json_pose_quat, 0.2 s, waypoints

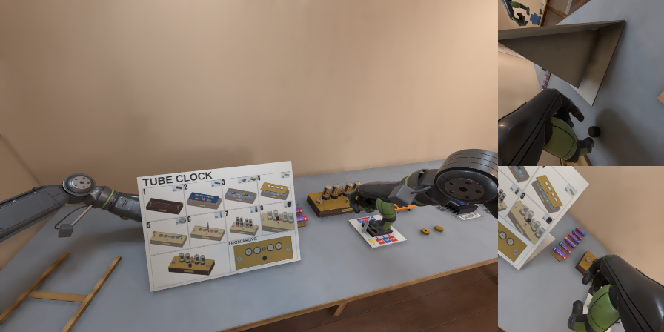R 480 -196 978, -1 -1 -100, 86 51 -1, 17, tips 17 24 106, 17 70 108, 6 44 74, -10 41 66, -22 39 60. L 456 447 846, 42 3 -91, -6 100 0, 18, tips 15 -24 124, 15 -70 126, 7 -44 74, -10 -40 66, -21 -39 59. Base. Camera 109 20 1327, 84 18 -52, 21 -98 0
{"right": {"position": [0.480, -0.196, 0.978], "rotation": [0.001, -0.496, -0.868, 0.008], "gripper": 0.017, "thumb": [0.017, 0.024, 0.106], "index": [0.017, 0.070, 0.108], "middle": [0.006, 0.044, 0.074], "ring": [-0.010, 0.041, 0.066], "little": [-0.022, 0.039, 0.060]}, "left": {"position": [0.456, 0.447, 0.846], "rotation": [0.217, -0.031, 0.976, 0.008], "gripper": 0.018, "thumb": [0.015, -0.024, 0.124], "index": [0.015, -0.070, 0.126], "middle": [0.007, -0.044, 0.074], "ring": [-0.010, -0.040, 0.066], "little": [-0.021, -0.039, 0.059]}, "base": [0.000, 0.000, 0.000]}

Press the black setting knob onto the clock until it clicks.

{"right": {"position": [0.480, -0.195, 0.977], "rotation": [0.002, -0.496, -0.868, 0.007], "gripper": 0.018, "thumb": [0.017, 0.024, 0.107], "middle": [0.006, 0.044, 0.073], "little": [-0.021, 0.039, 0.060]}, "left": {"position": [0.465, 0.449, 0.826], "rotation": [0.216, -0.036, 0.976, 0.009], "thumb": [0.015, -0.024, 0.125], "middle": [0.006, -0.044, 0.074], "ring": [-0.010, -0.040, 0.067], "little": [-0.021, -0.039, 0.060]}}
